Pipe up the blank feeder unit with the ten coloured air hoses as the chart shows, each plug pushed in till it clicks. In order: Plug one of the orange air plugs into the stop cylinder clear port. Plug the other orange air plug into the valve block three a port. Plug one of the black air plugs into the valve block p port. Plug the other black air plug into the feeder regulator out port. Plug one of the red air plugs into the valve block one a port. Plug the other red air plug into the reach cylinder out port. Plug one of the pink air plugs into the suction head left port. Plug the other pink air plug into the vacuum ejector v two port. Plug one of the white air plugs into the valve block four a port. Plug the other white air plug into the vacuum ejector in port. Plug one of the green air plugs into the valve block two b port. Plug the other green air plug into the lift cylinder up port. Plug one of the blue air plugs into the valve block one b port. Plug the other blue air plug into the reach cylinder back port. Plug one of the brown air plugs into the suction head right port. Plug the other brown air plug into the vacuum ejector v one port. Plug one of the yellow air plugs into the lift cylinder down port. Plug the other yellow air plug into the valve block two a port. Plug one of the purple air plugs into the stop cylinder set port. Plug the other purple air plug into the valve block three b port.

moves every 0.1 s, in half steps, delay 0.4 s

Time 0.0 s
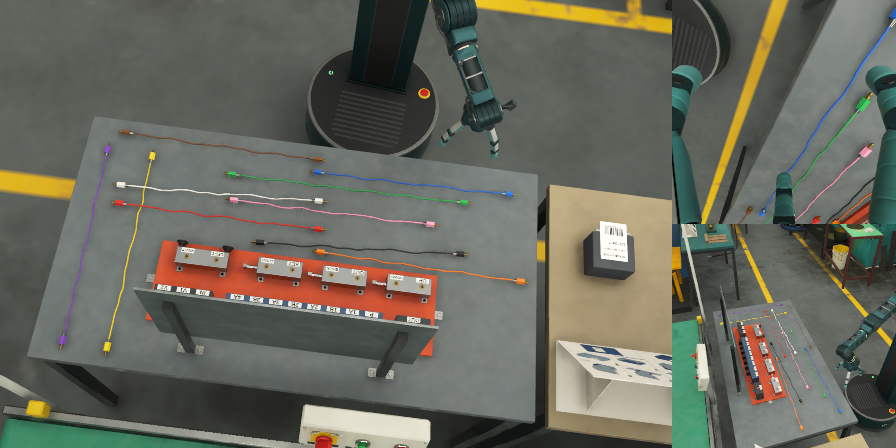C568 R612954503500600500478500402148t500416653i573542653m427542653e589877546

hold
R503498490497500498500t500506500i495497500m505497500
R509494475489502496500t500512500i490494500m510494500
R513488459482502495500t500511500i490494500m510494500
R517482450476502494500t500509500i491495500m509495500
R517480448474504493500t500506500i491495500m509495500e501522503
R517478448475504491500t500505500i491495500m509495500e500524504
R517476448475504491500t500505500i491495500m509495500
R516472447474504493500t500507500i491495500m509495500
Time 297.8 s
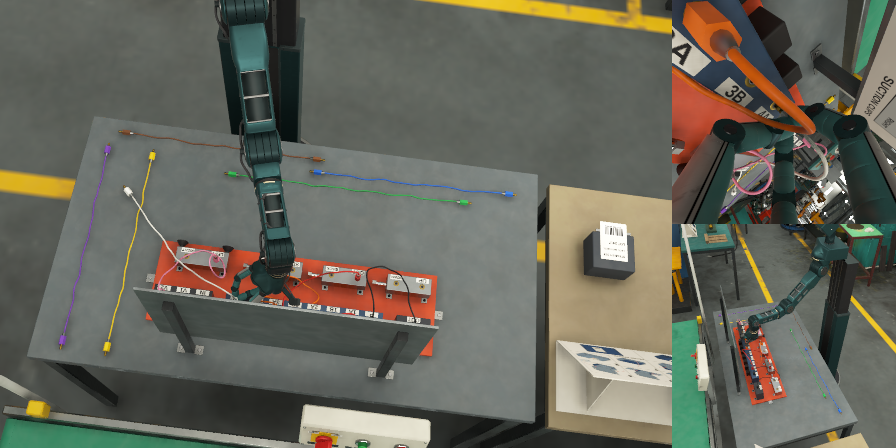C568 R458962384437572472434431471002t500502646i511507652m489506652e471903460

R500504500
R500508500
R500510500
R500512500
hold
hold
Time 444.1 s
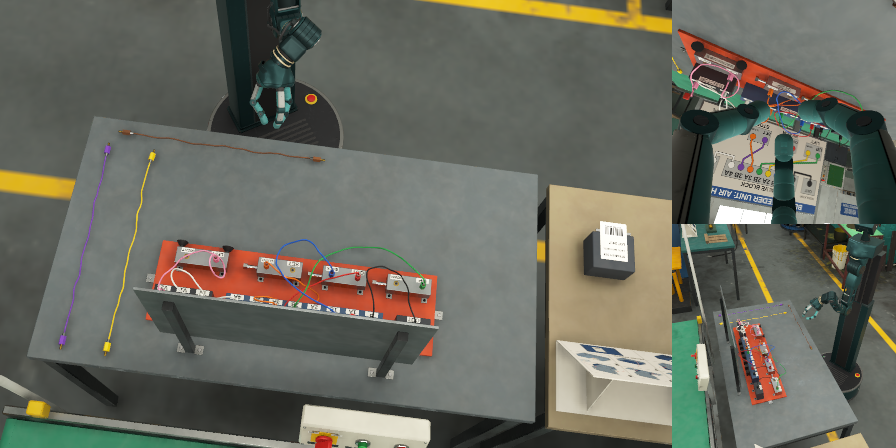C568 R469930496493573432597490479030t500477652i521512652m480512652e480933578

B500500428
B499500433
B499500439
B500500446
B500500454
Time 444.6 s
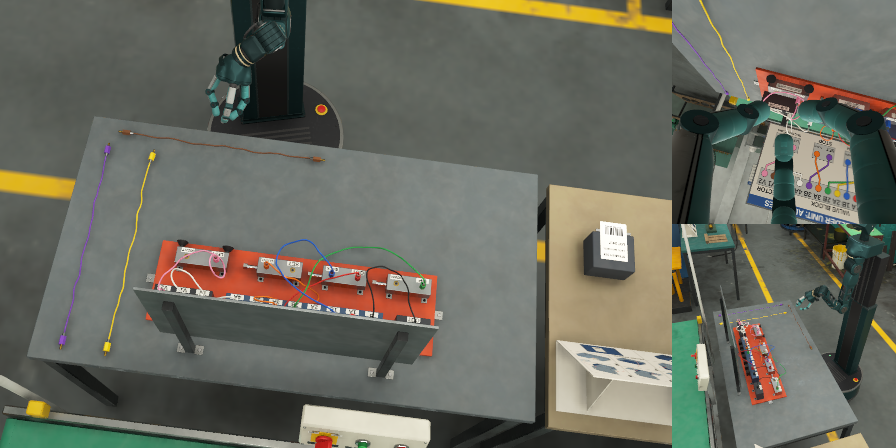C568 R441930501475573436588490454030t500477652i521512652m480512652e474933576

R503500499 B500500461
B500500470
B500500479
B500500488
B502500493
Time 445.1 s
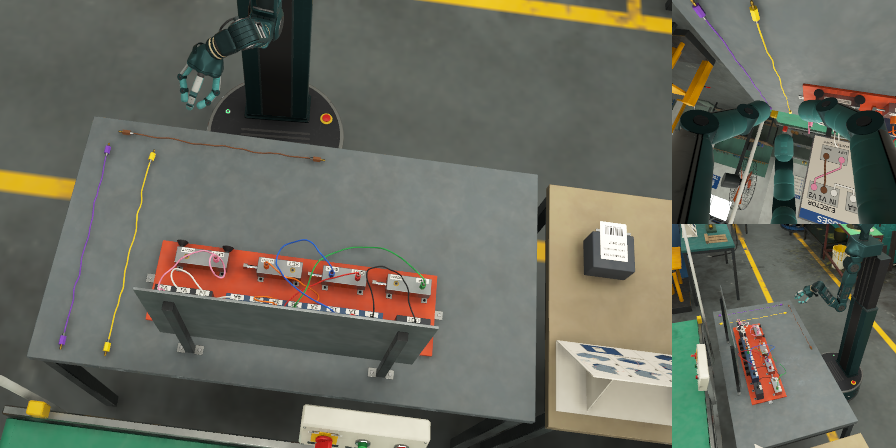C568 R419930510462573443576490436030t500477652i521512652m480512652e467933577

R501500498 B509500488
B521500474
R498502495 B533499459
B544498445
B551497436
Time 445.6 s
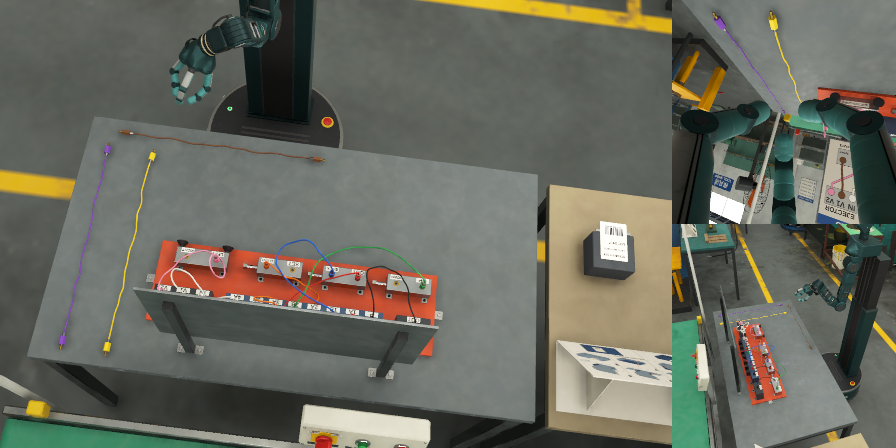C568 R414930512459573445572490432030t500477652i521512652m480512652e466933575

R496502495 B556497430
B557497429
R498500503 B555497430
B551497435
B544498444
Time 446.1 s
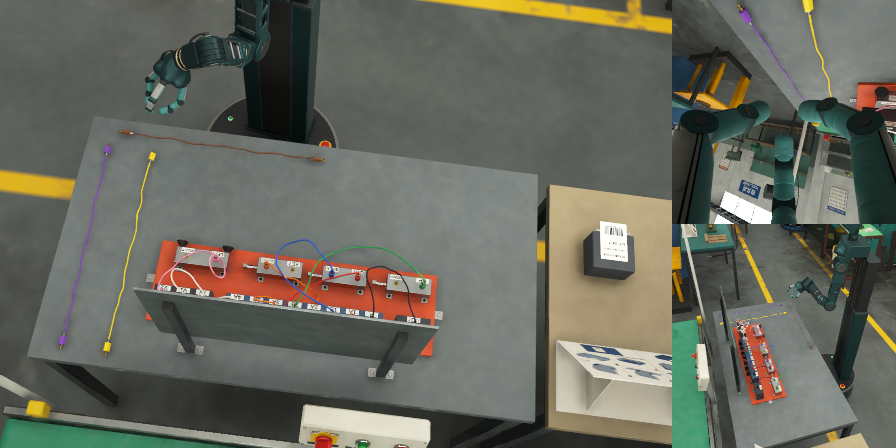C568 R395930503449573454559490420030t500477652i521512652m480512652e458933560

B534498458
R503498504 B522499472
B510499488
R507496504
R507496504
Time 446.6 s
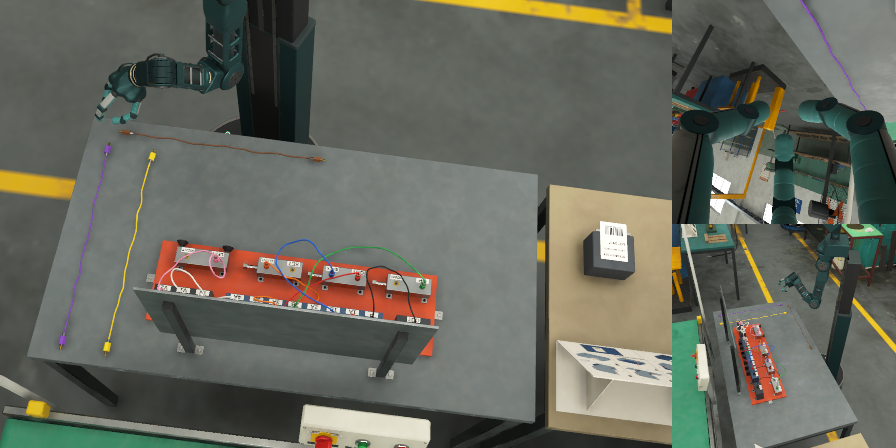C568 R364931497440573468537490408030t500477652i521512652m480512652e438933535

hold
hold
hold
R504500477499502502500 B500500500
R511498456496504507500
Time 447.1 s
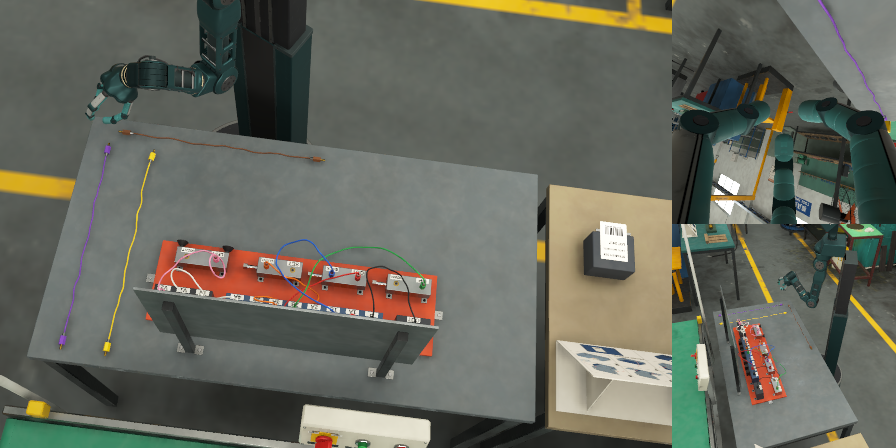C568 R363930498439573469536490407030t500477652i521512652m480512652e436933533

R522498432491502511500
R529498415485500515500
R542502409478498515500
R554504411473496512500
R568508423468492505500
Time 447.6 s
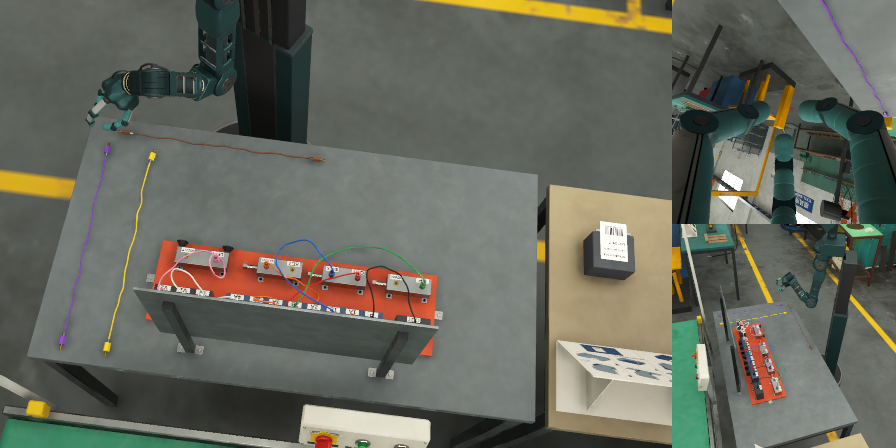C568 R365930489435569468534489407030t500477652i521512652m480512652e436933530

R576510437463490500500
R577512451463490493500
R573510463464490487500
R566510472467492482500
R557510479467494477500
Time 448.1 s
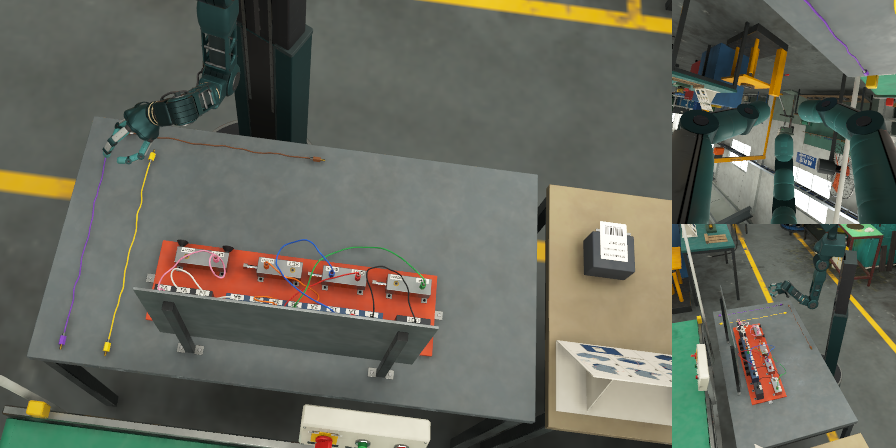C568 R378931468431554452539472412030t500477652i521512652m480512652e439933531

R553510483469496474500
R550508489472498473500
R546508491474498472500
R542508491475500470500
R539506492479502468500
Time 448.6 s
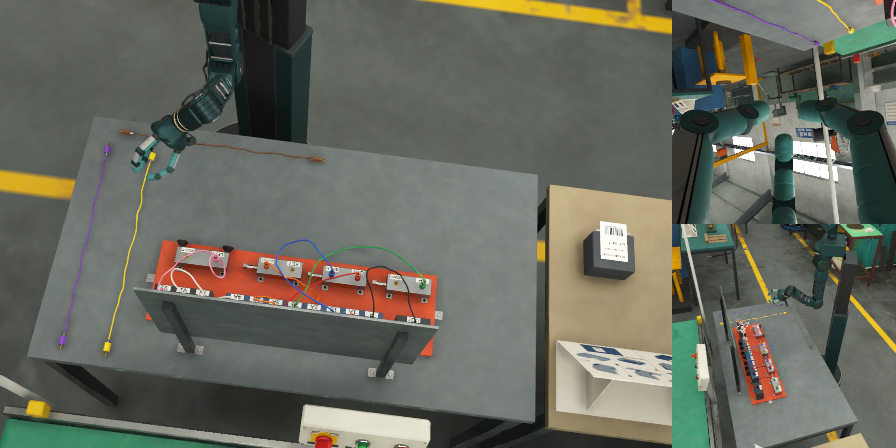C568 R397933458442544432535438430030t500477652i521512652m480512652e442933540

R538506494480502466500
R535506494483502465500
R534506496485504464500
R531506497486504463500
R531506497488504464500
